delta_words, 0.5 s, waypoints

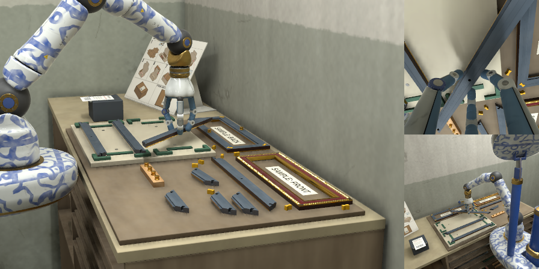R -68 471 1950, -1 100 -2, 90 0 -44, 40, tips 0 -28 153, 24 14 152, -25 14 152. Base. Camera 554, 0 25 97, 100 0 0

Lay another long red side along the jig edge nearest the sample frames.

R right 5 down 2 away 114 tipaway 1 ccw 40 close 14t500510497i498494499m502494499 B500500500
